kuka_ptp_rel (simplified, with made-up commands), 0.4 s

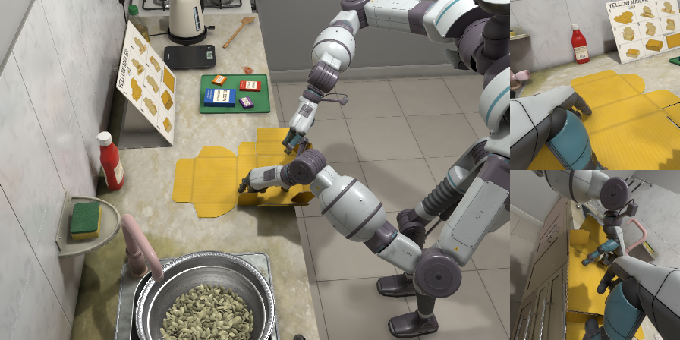R joints 76 58 -77 127 44 -47 14, 593 -101 955, 28 -2 -96, 51 85 13, 33, tips 24 21 137, 24 95 139, 9 54 93. L joints 48 31 -37 109 34 -72 49, 704 52 918, -2 -37 -93, -100 5 0, 86, tips 21 14 151, 21 -129 153, 9 -54 92. Torso joints 515. Base. Camera 842 1146 2112, -7 -70 -71, -100 9 1

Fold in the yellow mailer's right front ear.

R: PTP_REL {A1 4.97, A2 -5.14, A3 -4.23, A4 -3.95, A5 12.66, A6 0.50, A7 -18.75}
R: GRIP(32.3)
L: GRIP(70.5)
